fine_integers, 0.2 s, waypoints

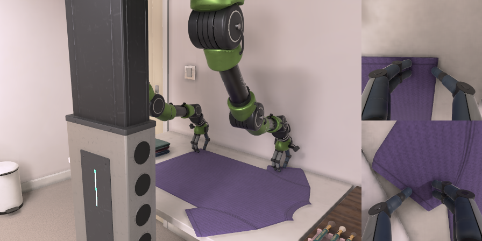R 717 -248 18, -1 0 -100, -96 29 1, 40, tips 0 -29 145, 12 28 147, -12 28 147. L 702 200 18, -1 0 -100, 97 -24 -1, 40, tips 0 29 145, 12 -28 147, -12 -28 147. Base. Camera -679 -652 590, 79 57 -25, 59 -81 1
71695,-24754,1786,18712,-25187,-117,3983,0,-2867,14522,1152,2829,14660,-1151,2824,14661,70236,20041,1793,-24646,-19331,132,3970,0,2869,14525,1151,-2815,14657,-1152,-2807,14668,0,0,0

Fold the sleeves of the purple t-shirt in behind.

71522,-24706,1375,18700,-25163,-150,2984,0,-2063,14322,1152,2177,14510,-1152,2172,14511,70077,20039,1394,-24667,-19342,141,2990,0,2112,14330,1151,-2163,14507,-1152,-2155,14518,5,-2,-2
